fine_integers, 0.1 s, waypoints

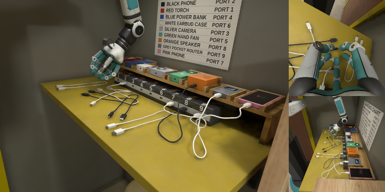R 424 184 89, -63 16 -76, 46 87 -20, 33, tips 0 -24 147, 23 -7 146, 15 20 146, -14 19 147, -23 -8 146. Base. Camera 28 -582 300, 62 71 -34, 77 -64 5
42392,18383,8864,-6652,-23477,284,3285,0,-2448,14680,2276,-723,14649,1464,2009,14647,-1402,1940,14691,-2329,-753,14639,0,0,0

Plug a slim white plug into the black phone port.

41850,18349,8194,-9279,-22568,-683,3285,0,-2455,14680,2289,-722,14646,1475,2012,14644,-1322,1841,14700,-2341,-749,14636,32,-3,3
